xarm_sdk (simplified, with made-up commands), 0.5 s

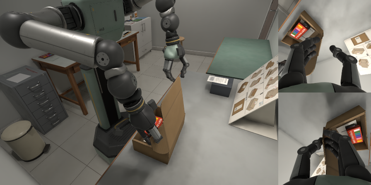R 684 -350 963, 28 19 -94, -92 34 -20, 0, tips 0 -9 144, 23 5 147, 0 6 146, -23 7 146. L 605 -35 1027, 27 -10 -96, 55 83 7, 37, tips 0 23 145, 23 -21 147, 0 -32 146, -23 -31 147. Base. Camera 874 -616 1388, -55 61 -58, 78 62 -9
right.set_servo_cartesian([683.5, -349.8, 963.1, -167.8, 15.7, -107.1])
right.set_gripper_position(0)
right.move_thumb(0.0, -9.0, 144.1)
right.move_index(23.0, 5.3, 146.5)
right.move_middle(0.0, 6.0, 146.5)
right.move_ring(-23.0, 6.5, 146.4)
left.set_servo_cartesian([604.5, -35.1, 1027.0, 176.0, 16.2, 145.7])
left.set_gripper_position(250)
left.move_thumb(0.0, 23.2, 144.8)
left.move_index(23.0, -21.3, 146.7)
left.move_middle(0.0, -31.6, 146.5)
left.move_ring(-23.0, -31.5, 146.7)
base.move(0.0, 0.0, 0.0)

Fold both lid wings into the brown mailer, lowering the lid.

right.set_servo_cartesian([683.6, -350.2, 963.4, -167.7, 15.7, -107.1])
right.move_thumb(0.0, 14.1, 130.9)
right.move_index(23.0, -7.5, 140.7)
right.move_middle(0.0, -7.3, 140.0)
right.move_ring(-23.0, -6.8, 140.6)
left.set_servo_cartesian([606.5, -57.2, 1020.5, 169.8, 16.2, 136.2])
left.set_gripper_position(202)
left.move_thumb(0.0, 22.1, 144.8)
left.move_index(23.0, -21.3, 145.7)
left.move_middle(0.0, -25.7, 146.5)
left.move_ring(-23.0, -24.4, 146.5)
base.move(0.0, -0.2, 0.0)
